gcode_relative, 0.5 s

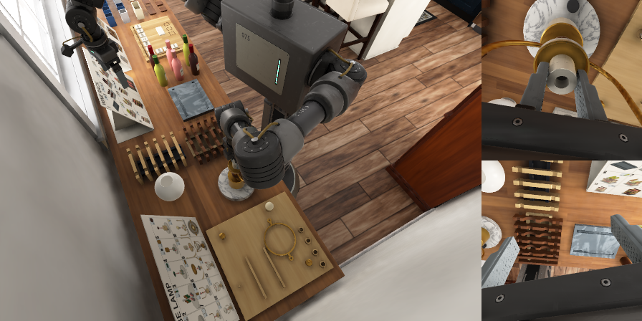R 483 -344 465, 0 0 -100, 0 -100 0, 110. L 341 89 209, 0 0 -100, 22 98 0, 31. Base. Camera 678 430 1079, -36 -33 -87, -69 72 0

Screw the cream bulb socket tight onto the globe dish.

T2 G91 G1 X0.9 Y0.4 Z-0.1 A0.0 B0.0 C0.0 S46.2
